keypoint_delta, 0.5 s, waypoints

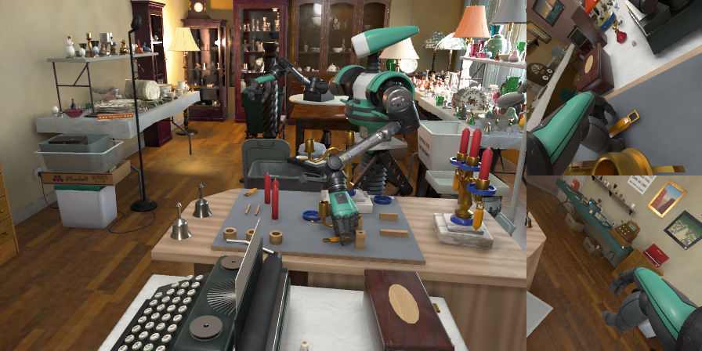R -26 288 2040, -24 96 -10, -90 -26 -34, 40, tips 15 19 124, 24 74 125, 6 74 126, -10 40 65, -21 39 60. L 235 578 1127, 7 100 -2, -14 3 99, 30, tips 12 -16 125, 15 -77 125, 6 -43 74, -10 -40 66, -21 -39 60. Base. Camera 609, 0 32 95, 100 0 0

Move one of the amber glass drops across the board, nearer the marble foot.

R499500499504502501496499498t500499500i500501500m500501500r500500500l500500500 L498504500503499479497500521t504493500i500510500m500500500r500500500l500500500 B500500500
